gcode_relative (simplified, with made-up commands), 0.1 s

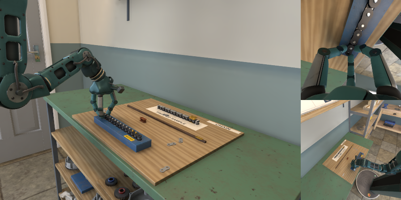R 346 86 59, 3 5 -100, -99 10 -3, 20, tips 0 -20 152, 15 9 152, -15 9 152. Base. Camera -4 -648 368, 60 74 -30, 78 -62 3

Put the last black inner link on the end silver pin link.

G91 G1 X0.0 Y0.0 Z0.0 A0.0 B0.0 C0.0 S21.4
M100 (index) 1.2 0.1 -0.8
M100 (middle) -1.1 0.1 -0.9
